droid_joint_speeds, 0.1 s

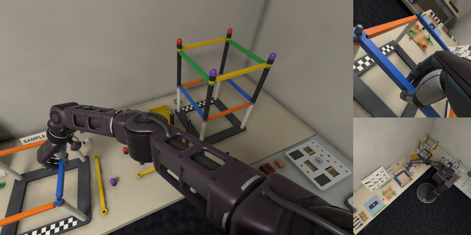R joints 73 -14 -84 35 103 -59 -59, 519 209 961, 1 0 -100, -12 99 0, 13, tips 13 26 104, 17 52 106, 3 51 106, -11 48 102, -22 47 90. Torso joints 759. Base. Head -23 47. Camera 125 -31 1479, 63 -26 -73, -39 -92 0

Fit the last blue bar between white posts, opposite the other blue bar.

[0.03, -0.01, 0.01, 0.00, 0.00, -0.02, 0.02, 0.58, -0.005, -0.040, 0.001, 0.000, 0.043, -0.005, 0.000, 0.041, -0.006, 0.006, 0.048, 0.000, -0.005, 0.056, 0.005, 0.000, 0.000, 0.000, 0.00, 0.00, 0.00]
